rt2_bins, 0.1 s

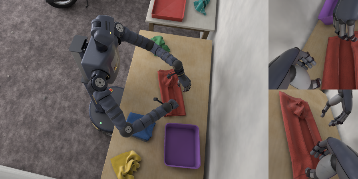R 551 -128 851, -2 -5 -100, 46 89 -5, 36, tips 15 21 124, 21 72 125, 4 72 126, -13 73 122, -28 75 109. L 623 41 884, 0 -1 -100, -79 61 -1, 36, tips 15 -21 124, 21 -73 126, 4 -72 125, -12 -72 122, -27 -75 109. Base. Camera 453 -776 2382, -12 44 -89, 98 21 -2

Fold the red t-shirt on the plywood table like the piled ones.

0 127 126 129 130 127 141 158 128 128 128 128 128 128 128 128 128 128 128 128 128 128 128 129 121 127 130 129 123 158 128 128 128 128 128 128 128 128 128 128 128 128 128 128 128 128 128 128
